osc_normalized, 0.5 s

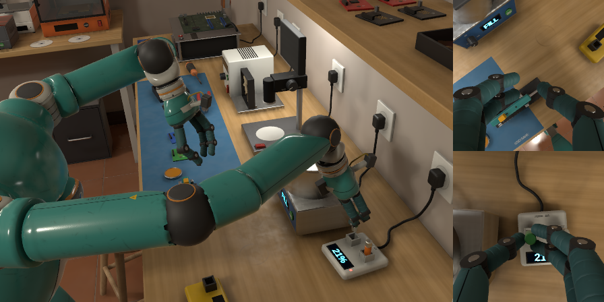R 750 -154 102, 37 4 -93, 12 -99 0, 5, tips 0 -12 145, 12 12 146, -12 9 146. L 458 16 204, 28 -23 -93, -63 -78 0, 21, tips 0 20 146, 12 -19 147, -12 -18 146. Camera 389 -846 747, 12 84 -53, 98 -19 -7

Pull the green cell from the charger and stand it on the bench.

[-0.473, 0.072, 0.229, -0.047, 0.078, 0.076, 1.00, 0.000, 0.000, 0.000, 0.000, 0.000, 0.000, 0.000, -0.007, -0.002, 0.000, 0.000, 0.000, 0.000, 0.000, 0.000, 0.66, 0.000, 0.000, 0.000, 0.000, 0.000, 0.000, 0.000, 0.000, 0.000]
